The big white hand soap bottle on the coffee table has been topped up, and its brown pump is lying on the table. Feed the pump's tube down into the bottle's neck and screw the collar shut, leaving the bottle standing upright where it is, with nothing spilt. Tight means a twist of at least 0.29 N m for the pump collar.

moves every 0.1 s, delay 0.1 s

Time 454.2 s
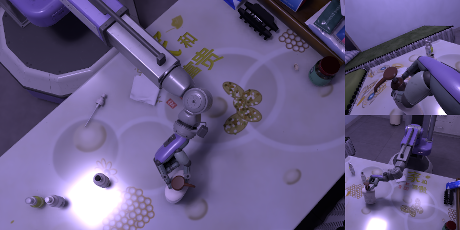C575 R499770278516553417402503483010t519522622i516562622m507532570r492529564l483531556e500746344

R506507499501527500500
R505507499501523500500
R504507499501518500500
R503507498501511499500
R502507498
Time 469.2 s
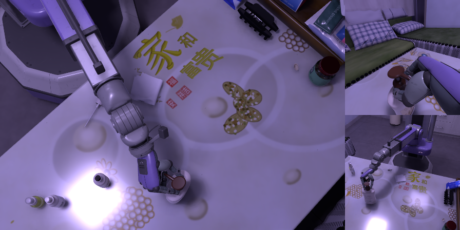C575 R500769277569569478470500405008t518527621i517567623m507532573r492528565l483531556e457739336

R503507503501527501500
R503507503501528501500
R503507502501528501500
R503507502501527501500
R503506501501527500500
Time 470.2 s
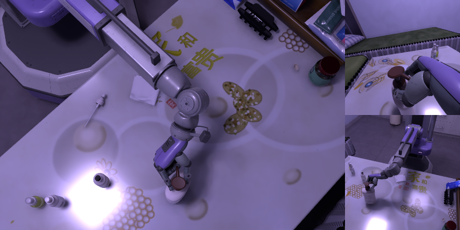C575 R500769278526568432407500464008t518527621i517567623m507532572r492528565l483531556e493739343

R504506500502527500500
R504506499502527500500
R503506499501525500500
R503506499501521500500
R502506499501514500500
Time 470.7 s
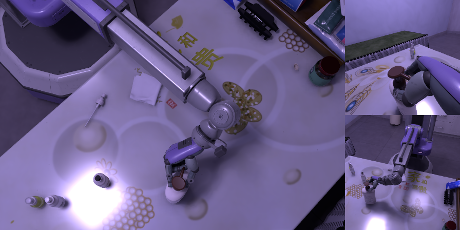C575 R501769278493569428400500509007t518527621i517567623m507532572r492528565l483531556e514739332

hold
hold
R500506499501501499500
hold
hold
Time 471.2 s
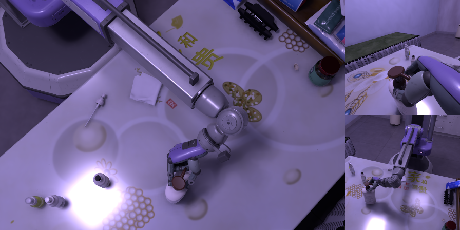C575 R501769278489569428401500515007t518527621i517567623m507532572r492528565l483531556e516739330

R500503499t501524491i503472492m500501498
R500501500501500500500t500509498i500490499m500500499r500500499
R500499500t500499500i499500500m500499500r500499500l500499500
R499498500500500500500i499501500m500500501r499500500l500500499
Ri499501500r500500499l500501500
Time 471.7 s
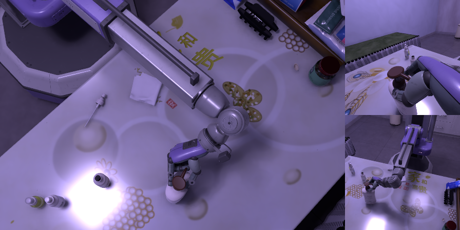C575 R501769278489569428401499515010t518525622i518569623m506531573r492528565l483531556e516739330

R499499500t500500499r500501500l500501500
R499498500t500498500i499502500m500500499l500500501
R499498501t499493500i499506500m500501503r500500503l500499504
R500498505t497493500i498508499m500500507r500500505l500498507
R500498510500499500500t497495500i498506499m500504512r499502509l500499508
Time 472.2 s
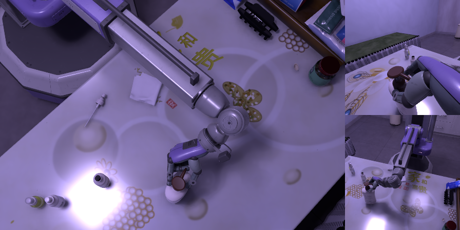C575 R501769278489569428401499515017t518521621i517573623m506532574r492528567l483531558e516738330

R499498515500492500500t498499500i499502499m500504511l500501508
R496498518500484500500m500502505
R491498515500474500500m500502503r500501503l500501504
R487498508501467500500r500501503l500500504
R486499500501463500500l500501502
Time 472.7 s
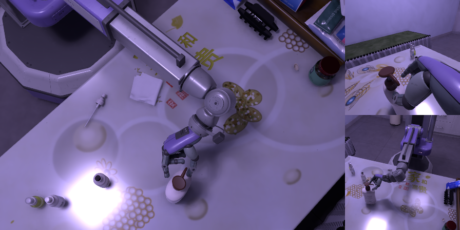C575 R500768285511569429401499484023t516518621i516577622m507536586r491531577l483531567e502738345

R486499495500462500500l500501503
R489498491500462499500
R491498488500461499500
R496498486500461499500
R499498485500462500500l500501501
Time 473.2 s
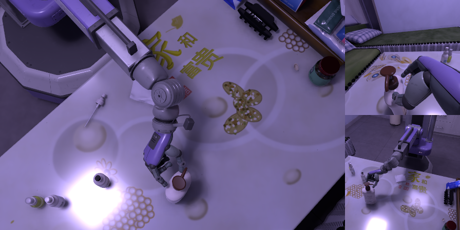C575 R497768282548570447427500432023t516519621i516577622m507536587r491532579l482532569e478738349

R502497485500462500500
R504496486500462499500
R504496489500462499500
R504496491500461499500l500500501
R503496492500461499500
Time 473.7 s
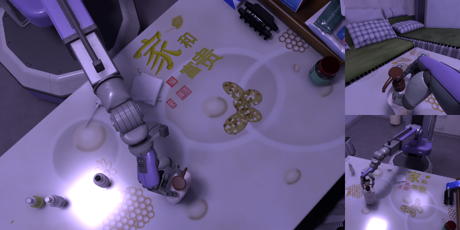C575 R500768278570571491487500401023t516519621i516577622m507536587r491532579l482532570e454737332

R502496493500461499500
R501496494500461499500
R501496495500461498500
R501496495501465498500
R501496496501472499500
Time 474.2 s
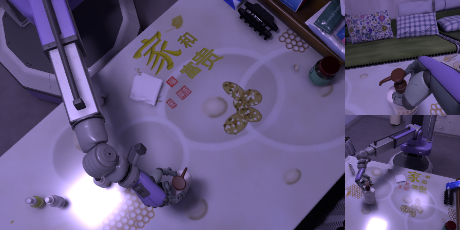C575 R500767277562570535548500413023t516519621i516577622m507536587r491532579l482532570e445736306

R500497497500480499500
R500498499500486499500
hold
R500498500501497500500
hold
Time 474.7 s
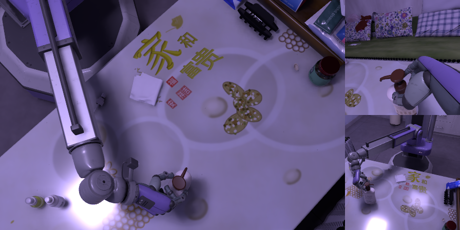C575 R500766276554569547566500425023t516519621i516577622m507536587r491532579l482532570e445736296

hold
R499499500
hold
Ri499498501
Rt499504501i499495501
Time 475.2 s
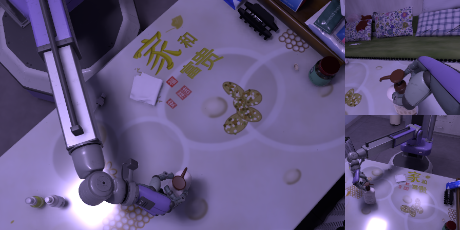C575 R500766276554569548566500425023t516519621i515577623m507536587r491532579l482532570e445736295

hold
Ri500494500
Rt500504500i500493500
Rt500505500i501491499
Ri501492499
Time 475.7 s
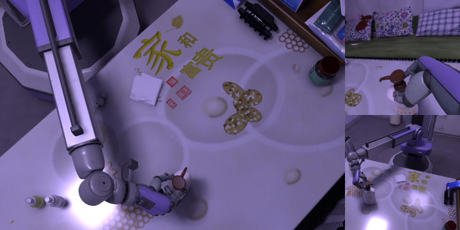C575 R500766276554569548566500425015t515523622i515569623m507537587r491532579l482532570e445736295

Rt501506498i501492499
Rt502520494i503481496m500498497r500499496l501500498
Rt503531487i505470490m500498496l501499496
Rt504533486i506466488m500498496r500499496l502499496
R500502501t504533486i506465487m500498496r500499496l502499496
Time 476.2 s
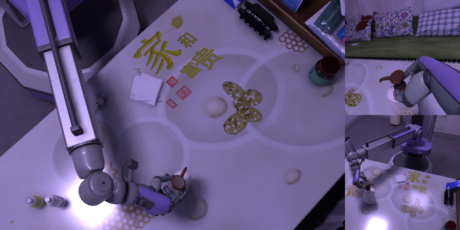C575 R500766276554569547566500425008t516527621i517565623m507535584r491531576l482532567e445736295

R501506501t502526489i504471489m500498496r500499496l501500496
R501508501500504501500t502529487i505471488m500499496r500499496l501499496
R500509502500508501500t502530486m500499496r500499496l501499496
R499508503500514501500t502529487i505471488m500499496r500499496l501500496
R499508504500519501500m500499496r500499496l500500497
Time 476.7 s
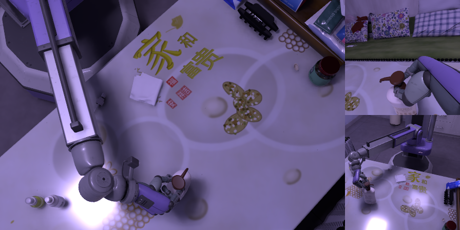C575 R500765276558569544560500420002t518530621i517561622m507533578r492530571l484530561e445736297

R499508505500521501500m500499496r500499496
R499508505500522501500m500499496r500500496l500500498
R500509505500522501500m500500496r500500496
R500509505500522501500
R501508505500522501500m500501498r500500496
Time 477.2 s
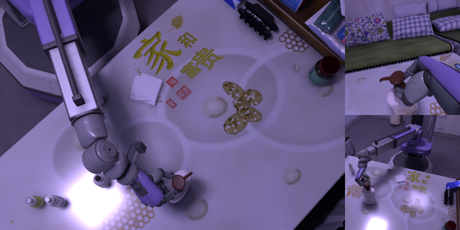C575 R500765276569569520528499404001t519530621i517561622m507532572r492529566l483531557e445736313

R501509505501522501500
R502509505501522501500
R502509505501522501500
R502509505501522501500
R502509504501522501500
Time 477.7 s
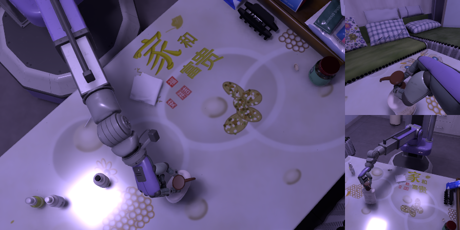C575 R500766277572569494492500400001t519530621i517561622m507533571r492529565l483531556e451736329

R503509504501522501500
R503510504501522501500
R503510504501522501500
R503511504501522501500
R504512504502523501500
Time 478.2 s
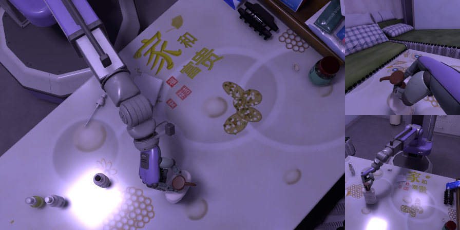C575 R500766277566569468457499410001t519530621i517561622m507533571r492529565l483531556e462737339

R504513504502523501500
R505513503501523501500
R505514503501522501500
R505515502502522501500
R505516502503522500500
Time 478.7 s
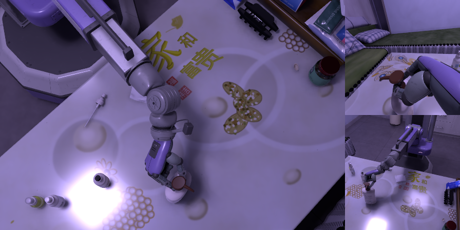C575 R500766278547568444425499434001t521530621i517561622m507533571r492529565l483531556e479737345

R506516501503523500500
R506516501502522500500
R506515500502520500500
R505515500503518500500
R505515500503518500500
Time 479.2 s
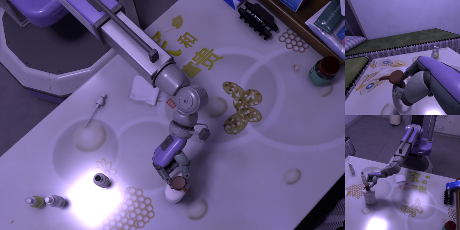C575 R500766278528568432408499461001t521530621i518561622m507533571r492529565l483531556e492737343

R505516499503517500500
R505516499502513499500
R504515499502508499500
R503515499503505500500
R503516499503505500500
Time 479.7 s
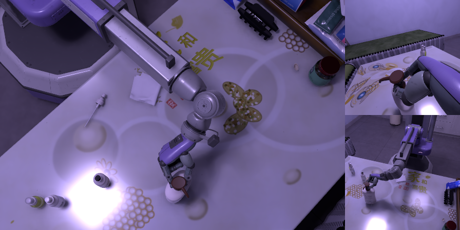C575 R500766278513568428402499481001t520531621i518562622m507533571r492529565l483531556e503737339

R503516499503505499500
R503516499502505499500
R503515499502504500500
R503516498502504500500
R502516499503505500500
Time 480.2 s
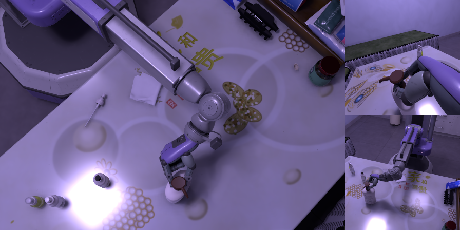C575 R501766278509568427401499488001t520531620i518562622m507533571r492529565l483531556e506737338

R502516499503505499500
R502515498503505499500
R502516498502505500500
R503516498502505500500
R500501499500500500500
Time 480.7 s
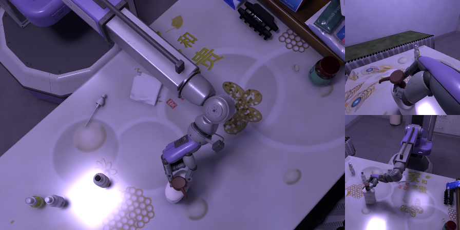C575 R501766278504568427400499495001t520531620i518562622m507533571r492529565l483531556e509737336

hold
hold
R500503499501500500500
hold
Rt501522491i504476491m500500499
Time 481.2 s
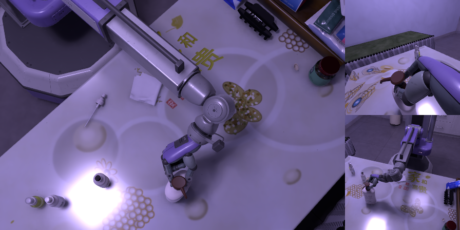C575 R501765278505568427400499493001t518531621i516561622m507533571r492529565l483531556e508736337

R500502500t500509497i501491498r500500499
R500501500t500499500i500501500m500500501r500500501l500500501
R500500500m500500501r500500499l500500499
R500499499t500499500i500501500r500500499l500500499
Rr500500499l501500500
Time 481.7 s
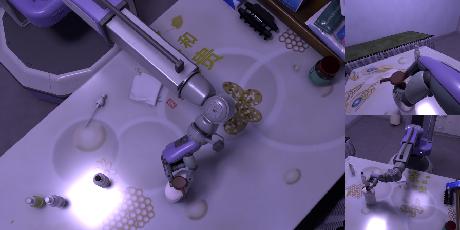C575 R501765278505568427400499493004t518529621i516563622m507533571r492529565l483531556e508736337

R500499500t500498499i500502500l500500501
Rt499494500i499508501m500501503r500500503l500499504
R499498501t498490501i499513501m500500506r500501505l499500509
R499498503t498489501i499513500m500501505r500501505l500500507
R499498507t498489501i500511500m500502510l500502510
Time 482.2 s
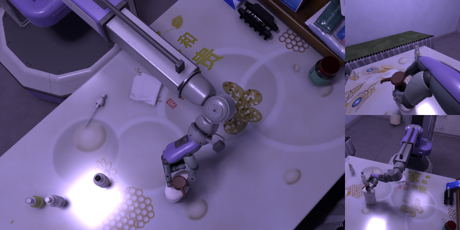C575 R501765278505568427400499493019t517520622i515574623m507533576r492529570l482530562e508735337

R499496514t499490500i500510499m500502506r499501503l500502507
R498493520t499489500i500510499m500502505r499501503
R497486526t500490500i500510499m500501503r499501503l500501504
R497479529t500494500m500501503r500501503
R497471530t500498500m499501504r500501503
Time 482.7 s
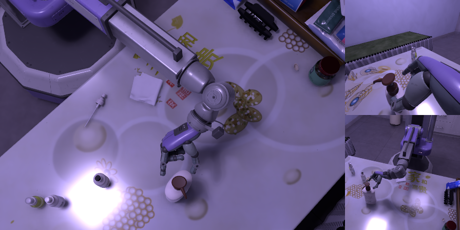C575 R500761287505568427400499493040t515506622i515588622m507535583r491531575l481532569e507733343

R497468527l501501502
R498468524
R498472519m500500501
R498482511
R499492504
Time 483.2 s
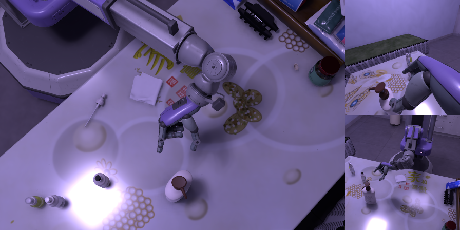C575 R499747299505568427400500493043t515505622i515590622m506536587r491532578l482532571e505721355

hold
hold
hold
hold
hold
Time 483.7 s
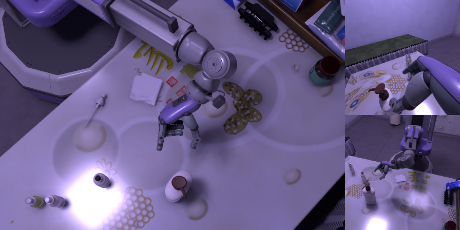C575 R499746299505568427400499493043t515505622i515590622m506536587r491532578l482532571e505719356

hold
hold
hold
hold
hold
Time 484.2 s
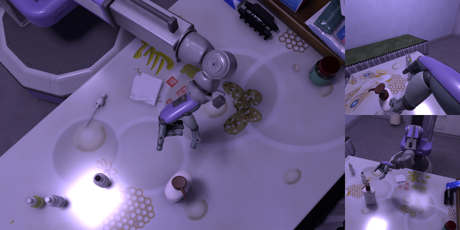C575 R499746299505568427400499493043t515505622i515590622m506536587r491532578l482532571e505719356

hold
hold
hold
hold
hold
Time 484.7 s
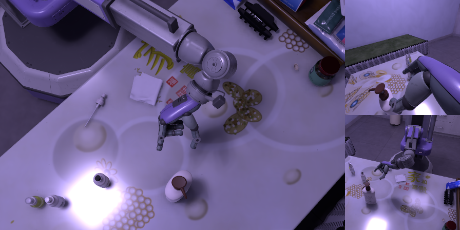C575 R499746299505568427400499493043t515505622i515590622m506536587r491532578l482532571e505719356

done
